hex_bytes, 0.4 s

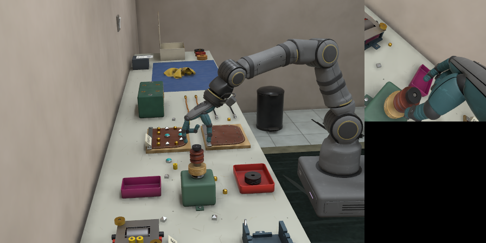R 23 492 1149, 0 100 -10, -100 1 1, 36, tips 13 5 105, 13 72 105, 5 36 63. Base. Camera 691, -1 35 94, 100 4 0

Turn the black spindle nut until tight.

7F580C80D882AB7601C0080D87D7F980E78E7F87F97FF7E2800800800
